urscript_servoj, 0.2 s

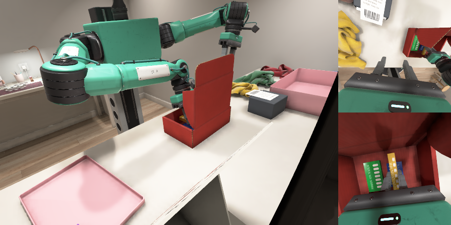R joints 85 23 -99 114 61 -83 94, 525 -20 823, 34 0 -94, 1 -100 1, 19. L joints 113 61 -103 117 111 -79 54, 500 248 995, 0 -26 -97, 0 -97 26, 50. Torso joints 551. Base. Camera 940 -463 1184, -69 55 -46, 66 75 -9
servoj([1.4838, 0.3977, -1.7286, 1.9909, 1.0628, -1.4554, 1.6460]) # right
rq_move(212) # right
servoj([1.9656, 1.0660, -1.8043, 2.0414, 1.9398, -1.3785, 0.9430]) # left
rq_move(140) # left
set_torso([0.551])
set_base([0.000, 0.000, 0.0000])

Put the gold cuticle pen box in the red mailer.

servoj([1.4698, 0.3971, -1.7537, 1.9824, 1.0371, -1.4315, 1.6526]) # right
rq_move(255) # right
servoj([1.9624, 1.0663, -1.8067, 2.0423, 1.9365, -1.3748, 0.9425]) # left
set_torso([0.554])
